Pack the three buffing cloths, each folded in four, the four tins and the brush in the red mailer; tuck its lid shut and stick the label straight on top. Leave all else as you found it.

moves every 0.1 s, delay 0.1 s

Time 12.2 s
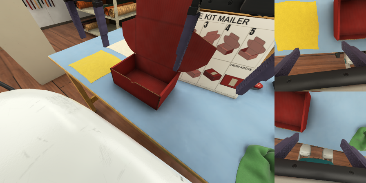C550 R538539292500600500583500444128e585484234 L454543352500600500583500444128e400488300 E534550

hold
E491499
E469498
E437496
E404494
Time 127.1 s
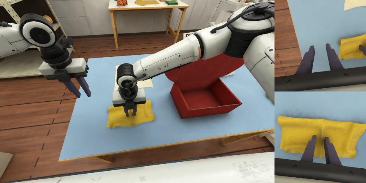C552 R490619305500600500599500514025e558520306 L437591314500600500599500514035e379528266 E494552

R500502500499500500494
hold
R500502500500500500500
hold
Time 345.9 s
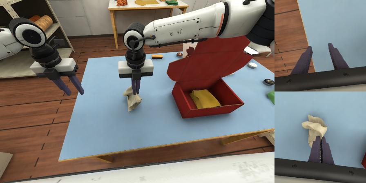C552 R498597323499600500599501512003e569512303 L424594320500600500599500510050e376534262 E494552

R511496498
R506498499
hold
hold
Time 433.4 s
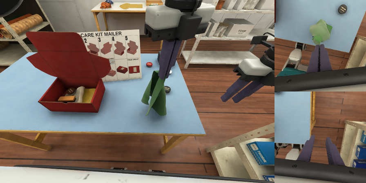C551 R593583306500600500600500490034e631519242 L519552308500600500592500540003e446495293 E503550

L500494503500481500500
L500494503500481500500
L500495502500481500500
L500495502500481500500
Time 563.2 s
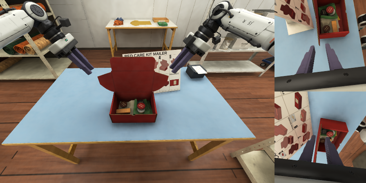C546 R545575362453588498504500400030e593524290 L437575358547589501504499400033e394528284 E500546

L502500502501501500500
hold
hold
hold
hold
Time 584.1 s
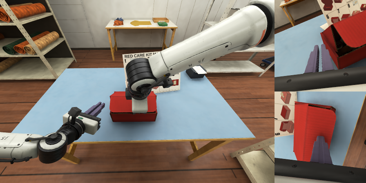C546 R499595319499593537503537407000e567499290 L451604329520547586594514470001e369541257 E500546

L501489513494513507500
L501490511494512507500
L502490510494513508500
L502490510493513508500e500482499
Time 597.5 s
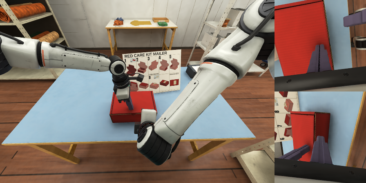C546 R506610308498575566494565425000e554509295 L490615327517598497503497400001e418519294 E500546

hold
hold
L500502500
L500503500
L500504500
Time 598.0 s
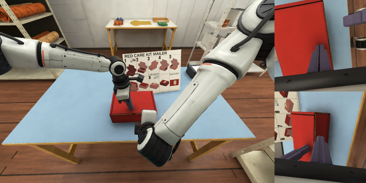C546 R506610308498575566494565425000e554509295 L490615326517598497503497400001e418520294 E500546

L500504500
hold
hold
hold
L499497500
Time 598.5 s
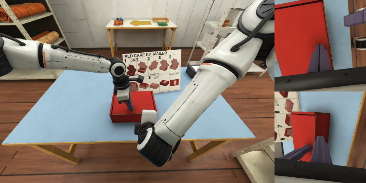C546 R506610308498575566494565425000e554509295 L490616326517598497503497400001e418520294 E500546

L498494500
L498491501
L498489501
L499489501
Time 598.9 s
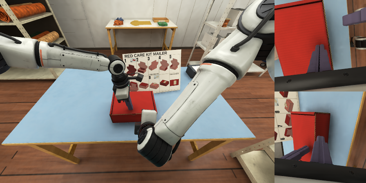C546 R506610308498575566494565425000e554509295 L489613327517598497503496400001e416519294 E500546

L499489501
L498490500
L498492500
hold
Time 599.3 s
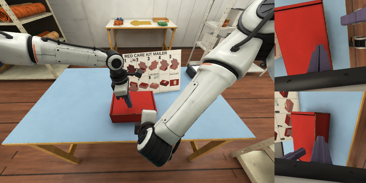C546 R506610308498575566494565425000e554509295 L488608327517598497503496400001e415517293 E500546

hold
hold
R502498501500502501500 L499497500
R505496502500504503507 L497494501
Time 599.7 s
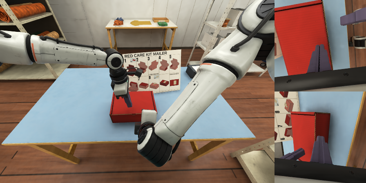C546 R506610308498575566492565425000e555509295 L488608327517598497503496400001e415517293 E500546

R508492503500506506500 L494489501501500499500
R512490504500509508508 L492485501e490490494
R516488505499511509500 L490481501501500499500e490488493
R518487506499512510503 L488479502e488489492
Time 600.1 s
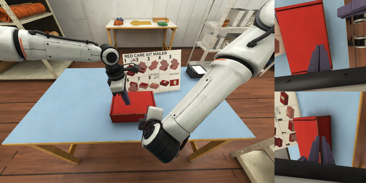C546 R511606310498576565476563426006e564508294 L485602327519598499503498400001e411513290 E500546

R519487507500513512500 L487478502501500499500
R520487508500514512500 L488478502501500499500
R521489508500513511500 L487481501501500499500
R521491508500512510504 L488483501501500499500
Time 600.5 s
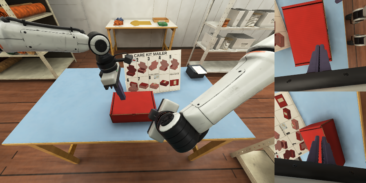C546 R520601313497576565451556433008e580507291 L479592328520598500503500400001e405510286 E500546

R522493510500512510500e532501488 L487485501501500499500
R523494512500512510503e533501485 L487486502502500499500
R526495514500512511500e537504481 L485486502502499499500
R529495516500513511500e542508478 L484486502502499498500
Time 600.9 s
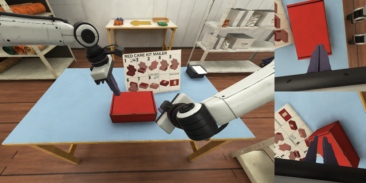C546 R530598319497575566431546444015e596508284 L473586329522598503503502400001e399508282 E500546

R532494518501513511500e546518474 L483486502503500498500
R534495520501514512504e547524470 L482487502503500499500
R535496522501514512500e544527467 L482486502503500499500
R535496523501513512500e537523466 L482486502503500498500
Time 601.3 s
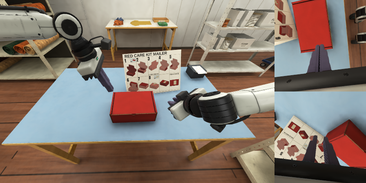C546 R545596327497574567414532460019e615517272 L465580330525597508504507400001e391507276 E500546

R536496522501513512500 L482487502503500498500
R535496522501513511504 L482487502503499498500
R533497522501512511500 L483488502503499498500
R531496521501511510503 L484489502503500499500
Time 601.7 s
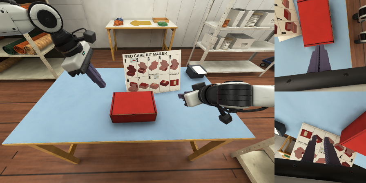C546 R560594337497573568404516478023e626524258 L457574330528595513505512401001e384508270 E500546

R529497519501510509500 L485491501503500499500e490500488
R527497517501510508500 L487492501502500499500e491500489
R522497514501508507500 L489493502502500499500e493500491
R517498512501506506504 L491494502502499499500
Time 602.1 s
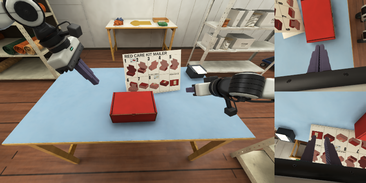C546 R572593345497572569400504492026e630526252 L452570331529594517505516401001e380508265 E500546

R513499509500504504500 L494496500
R508499506500503502500 L497497500
R504499503
L499500500
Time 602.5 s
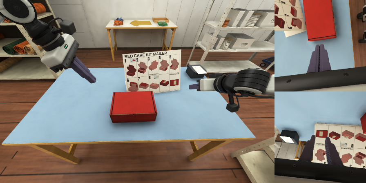C546 R575592348498572569400500497030e630527251 L450569331530594518506517402001e379508264 E500546

hold
L500500500
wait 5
R500501500
R500503502500501503500
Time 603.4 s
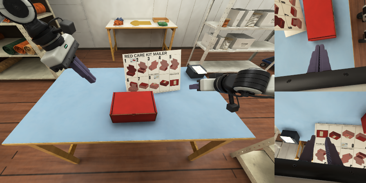C546 R576593348498572569400500497030e630527251 L450569331530594518506517402001e379508264 E500546

R499506505500503507500
R500509509499505512500e501501499
R501511513499507517500e501502499
R503511517500509521500e501505499 L500499500
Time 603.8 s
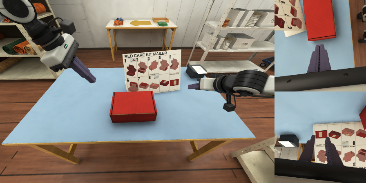C546 R575596351490572569402482504030e630528251 L450569331530594518506517402001e379508264 E500546

R508512519500511525500
R513510523501513528500
R520506526503515530500
R528502527505516530500
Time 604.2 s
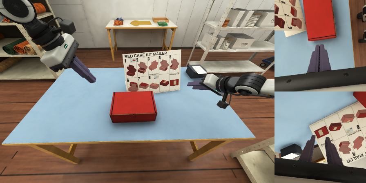C546 R581601361476564573420445521030e631532250 L450569331530594518506517402001e379508264 E500546

R537498527507517530500
R546494525509518529500
R554490522510518527500
R559486517512517525500
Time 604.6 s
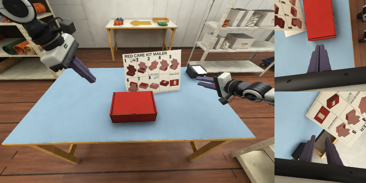C546 R600599372473542587458414529030e632536248 L450569331530594518506517402001e379508264 E500546

R560482512513515521500
R559483506512514518500
R553482502512512514500
R545484498511510510500
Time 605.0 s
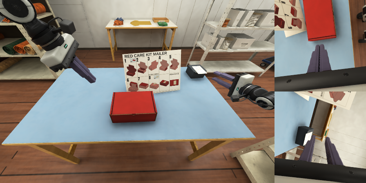C546 R624591376483519597490402517030e632539247 L450569331530594518506517402001e379508264 E500546

R535487497508507508500
R523491498506504505500
R510496499503502502500
hold
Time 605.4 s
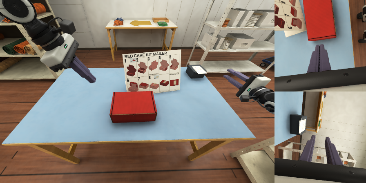C546 R635587375489509599499400509030e632540246 L450569331530594518506517402001e379508264 E500546

R500500500
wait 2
B503500500
B515500500
B531500500
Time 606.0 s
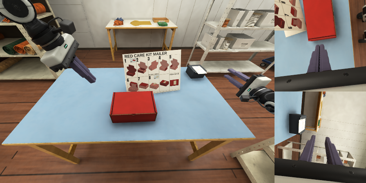C546 R635587375489509599499400509030e632540248 L450569331530594518506517402001e379508266 E500546

B544500500
B550500500
B547500500
B537500500
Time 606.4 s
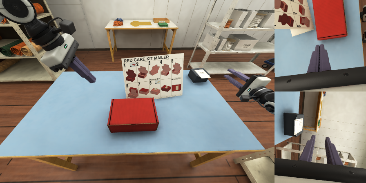C546 R635587374489509599499400509030e632540248 L450569331530594518506517402001e379508266 E500546

B522500500
hold
hold
hold
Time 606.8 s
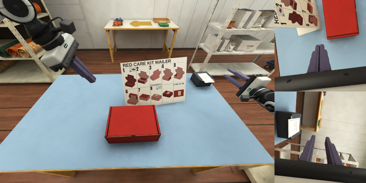C546 R635587374489509599499400509030e632540245 L450569331530594517506516402001e379508263 E500546

hold
hold
R500500500
hold
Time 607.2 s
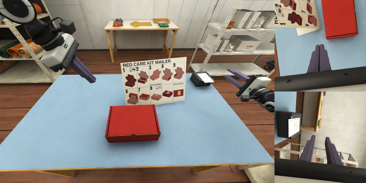C546 R635587374489509599499400509030e632540246 L450569331530594518506517402001e379508264 E500546

hold
hold
R500501500 L500501500
R500506500e500506500 L500506500e500506500
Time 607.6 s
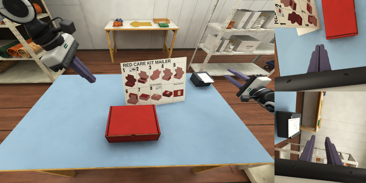C546 R635587374489509599499400509030e632540246 L450569331530594518506517402001e379508264 E500546

R500514500e500514500 L500514500e500514500
R500521500e500520500 L500521500e500520500
R500525500e499523502 L500525500e499523500
R500525500e499522502 L500525500e499522500
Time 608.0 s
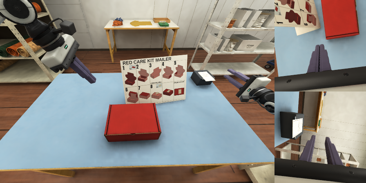C546 R635588374489509599499400509030e632541246 L450570331530594518506517402001e379510264 E500546

R500521500e500520501 L500521500e500520500
R500520500e500520500 L500520500e500520500
R500520500e500520500 L500520500e500520500
R500519500e500520499 L500519500e500520500
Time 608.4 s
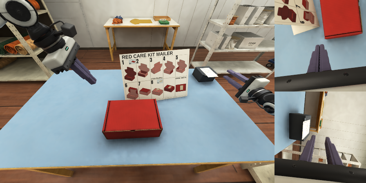C546 R635589374489509599499400509030e632542247 L450571331530594518506517402001e379510264 E500546

R500518500e500519499 L500518500e500520500
R501519500e500519500 L500519500e500520500
R500518500e500520500 L500519500e500519500
R500516500e501518498 L500516500e501517500
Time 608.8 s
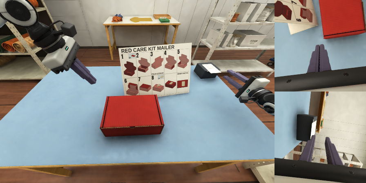C546 R635589375489509599499400509030e632542246 L450570331530594518506517402001e379510264 E500546

R500509500e501513497 L500509500e501513500
R500502500
hold
hold
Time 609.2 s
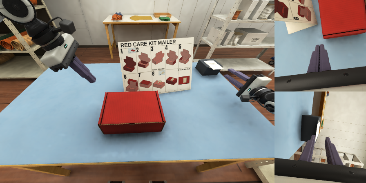C546 R635587374489509599499400509030e632540245 L450569331530594518506517402001e379508264 E500546

hold
hold
R499503505
R499506511501500500497
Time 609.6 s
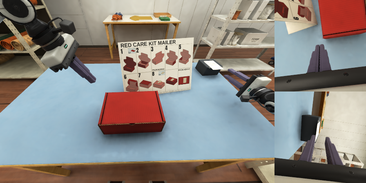C546 R635587375489509599499400509030e632540247 L450569331530594518506517402001e379508264 E500546

R499509518
R498510522502500500500
R498509522
R498507520
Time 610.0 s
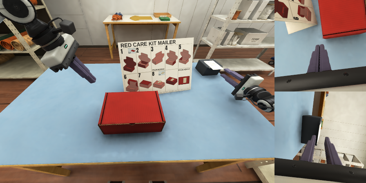C546 R634591383488507599499400507027e627544257 L450569331530594518506517402001e379508264 E500546

R499504518
R499503516500501500497
R499502515
R499501514
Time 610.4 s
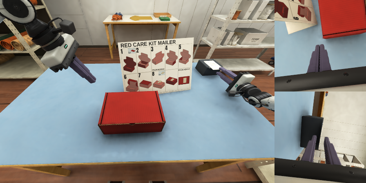C546 R634593390489506599499400506024e622547264 L450569331530594518506517402001e379508264 E500546

R499501513500500500500
R499501511
R499501508
R500501505500500500497
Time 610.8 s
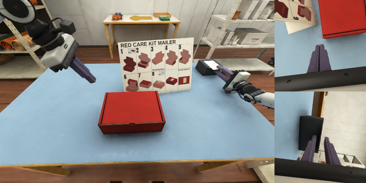C546 R633593396489506599499400506024e618549269 L450569331530594518506517402001e379508264 E500546

R500500502500500500497
hold
hold
R500500500
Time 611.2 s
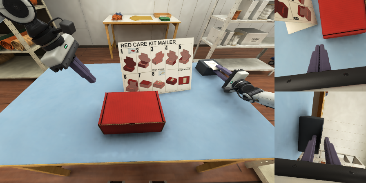C546 R633593397489506599499400506021e618550270 L450569331530594518506517402001e379508264 E500546

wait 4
R500500499
hold
hold
hold
R500499500500500500491
R500498500500500500479
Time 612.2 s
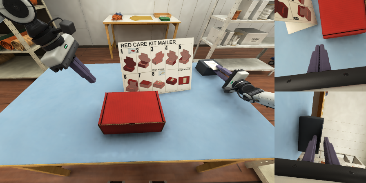C546 R633593396489506599499400506021e618550269 L450569331530594518506517402001e379508264 E500546

R500499500
hold
hold
hold
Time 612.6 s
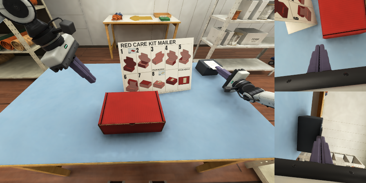C546 R633592396489506599499400506000e618549269 L450569331530594518506517402001e379508264 E500546

hold
hold
hold
hold
hold
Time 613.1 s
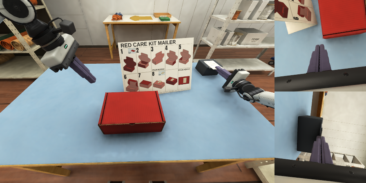C546 R633592396489506599499400505000e618549269 L450569331530594518506517402001e379508264 E500546

R500500500
R500499499
R500497499
R500495499
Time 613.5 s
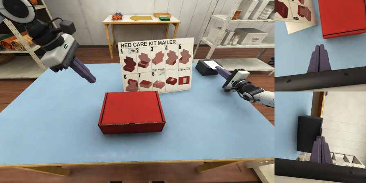C546 R633592396489506599499400506000e619549269 L450569331530594518506517402001e379508264 E500546

R500494498
R501494498
R500495499
R500497500
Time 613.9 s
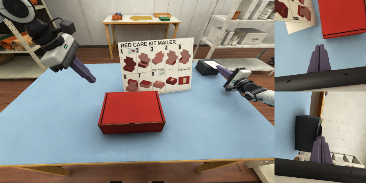C546 R633590396489506599499400506000e620547267 L450569331530594518506517402001e379508264 E500546

R500498500
hold
hold
R500494499
